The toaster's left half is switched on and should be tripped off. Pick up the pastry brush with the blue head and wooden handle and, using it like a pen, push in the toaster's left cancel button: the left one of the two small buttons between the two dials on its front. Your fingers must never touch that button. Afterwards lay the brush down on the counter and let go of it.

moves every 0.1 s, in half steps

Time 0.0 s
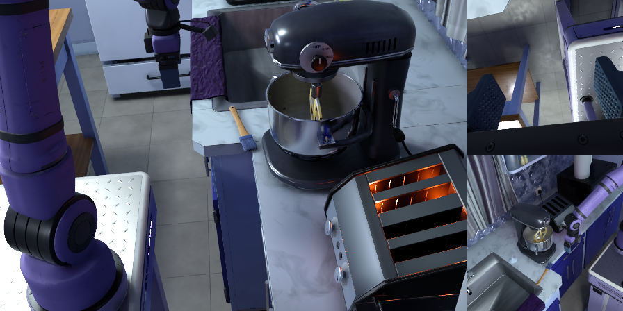C540 R450664521500600500506500400094e415559440

R498498500
R500502500500498500500
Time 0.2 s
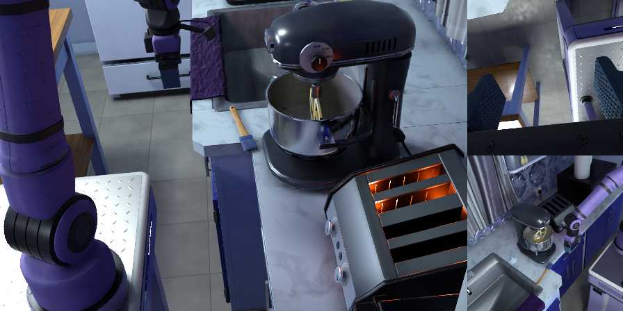C540 R450664521500600500506500400094e415559440

R502506502500494500500
R507514505500486500500
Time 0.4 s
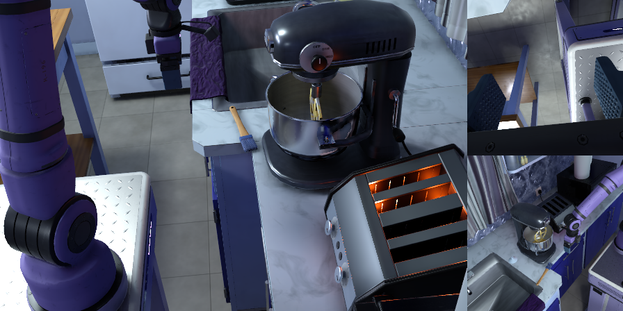C540 R451665522500600500509500400094e415559441

R513524509500476500500
R518532514500470500500
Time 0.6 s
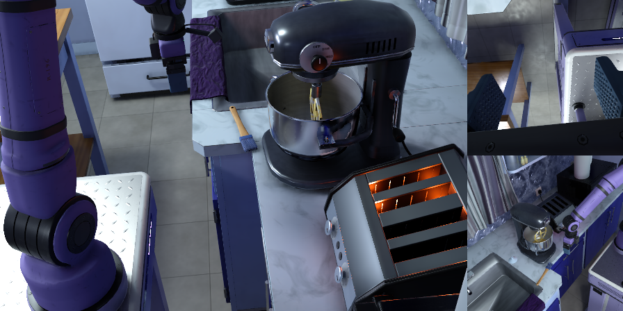C540 R453668523500600500520500402094e416559444

R521536516500466500500
R524538515500464500500
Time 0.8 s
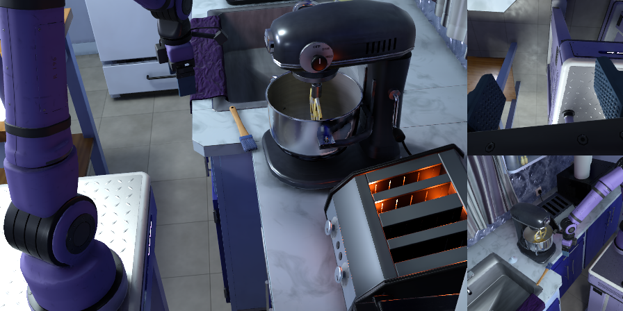C540 R455671525500600500529500404094e419561448

R524540515500462500500
R523540517500462500500
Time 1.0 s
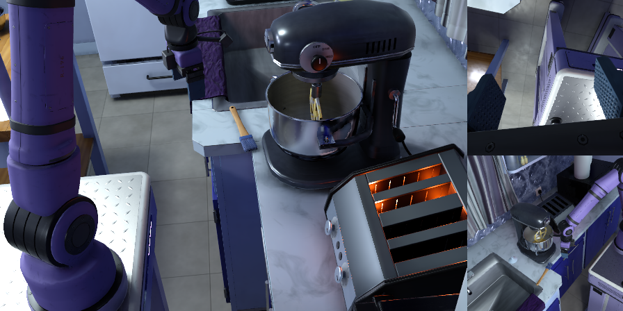C540 R458676526500600500543500410094e422563452

R523540517500462498500
R524540515502462498500
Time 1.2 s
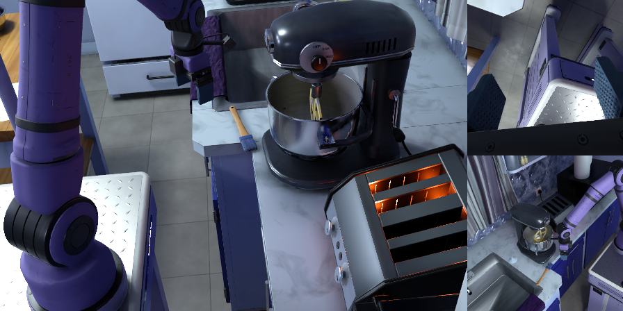C540 R461682529500600500559500419094e426565456

R522540514502462500500
R524540515500462500500
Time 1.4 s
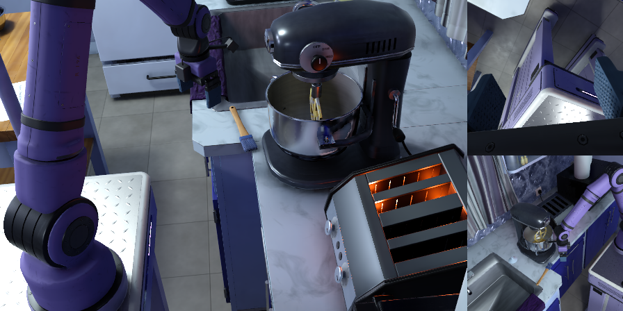C540 R464686531500600500570500429094e430567459

R523540517500462500500
R523540517500462500500
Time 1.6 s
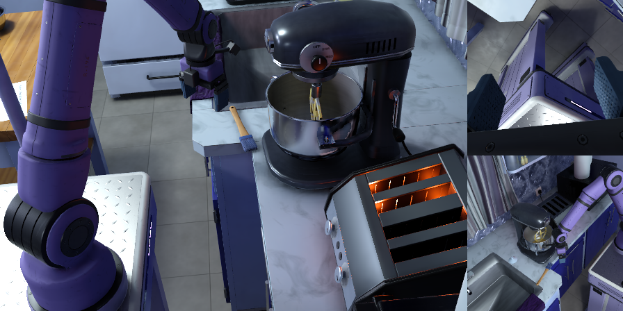C540 R467691533500600500580500440094e434569463

R524538515500464500500
R523540517500462500500
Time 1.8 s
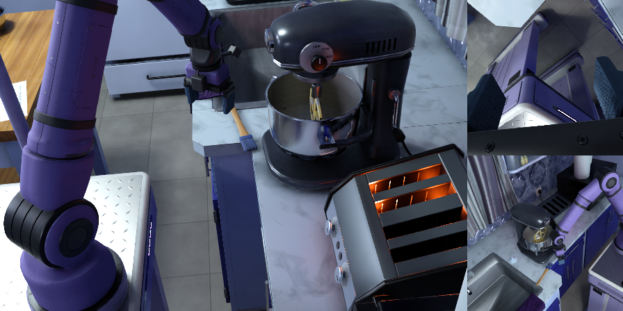C540 R470696534500600500588500452094e438572466

R524538515502462498500
R522538514502462498500
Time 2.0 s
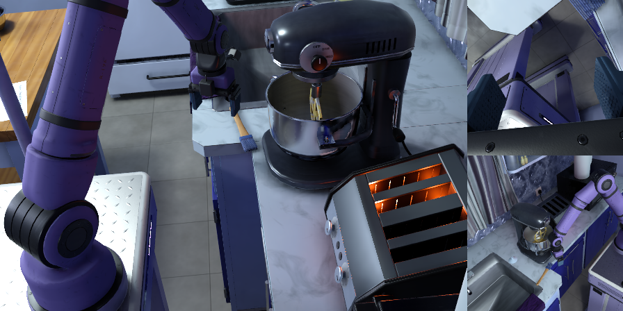C540 R473700536500600500594500466094e442575469

R524540515500462500500
R521536516500466500500
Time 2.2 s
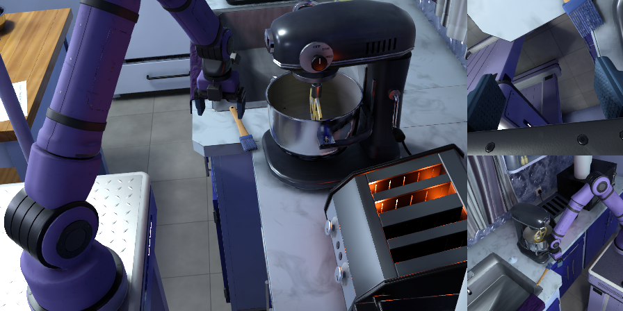C540 R476705538500600500598500480094e447579472

R518532512500470500500
R513524509500476500500
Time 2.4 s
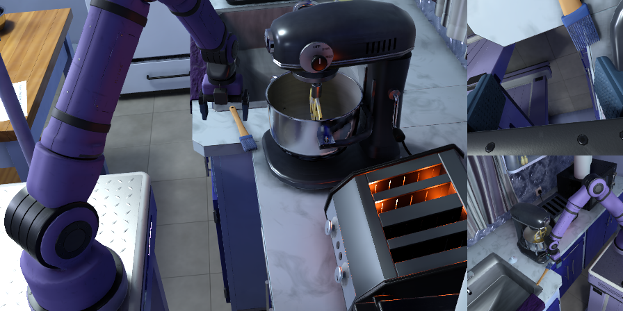C540 R477708539500600500599500488094e451581474

R509516506500484500500
R502506502
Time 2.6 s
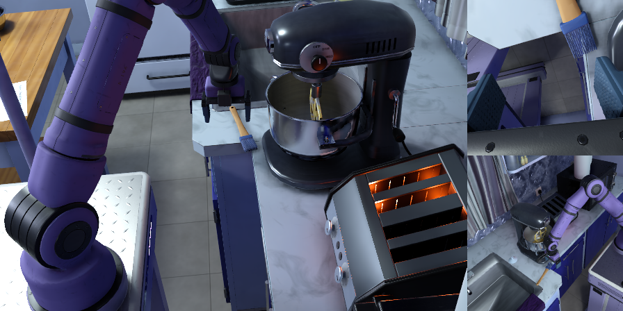C540 R478710540500600500600500495094e453583475

R500500500500498498500
hold
